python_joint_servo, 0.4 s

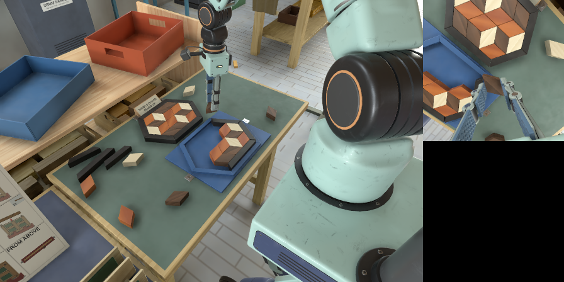R joints 43 50 19 102 -26 32 -65, 471 -237 790, 2 1 -100, 84 -55 1, 33. Torso joints 365. Base. Camera 28 350 1343, 43 -56 -71, -79 -61 0
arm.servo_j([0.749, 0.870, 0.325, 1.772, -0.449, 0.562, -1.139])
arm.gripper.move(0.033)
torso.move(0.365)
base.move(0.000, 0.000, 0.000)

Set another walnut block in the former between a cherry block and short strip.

arm.servo_j([0.616, 0.783, 0.192, 1.983, -0.327, 0.401, -0.739])
arm.gripper.move(0.029)
